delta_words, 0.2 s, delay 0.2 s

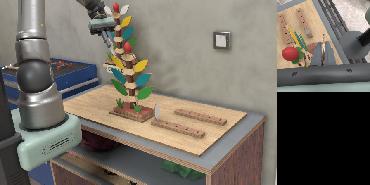R -141 237 1309, 32 75 -58, -87 0 -49, 4. Base. Camera 593, -3 33 94, 100 8 0

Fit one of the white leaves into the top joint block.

R left 19 up 2 away 84 tipnear 8 ccw 14 tipright 6 close 4 B500500500
